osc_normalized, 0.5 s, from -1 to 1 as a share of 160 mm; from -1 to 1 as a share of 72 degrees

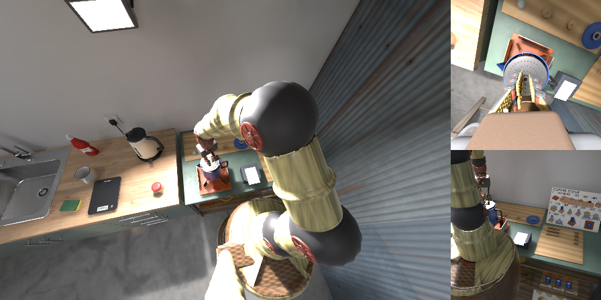R 421 230 1134, 1 0 -100, 50 -87 0, 15. Base. Camera 41 186 1899, 50 -6 -86, -11 -99 0

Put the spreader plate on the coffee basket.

[0.000, 0.004, -0.121, 0.000, 0.000, 0.000, 1.00, 0.000, 0.000, 0.000]
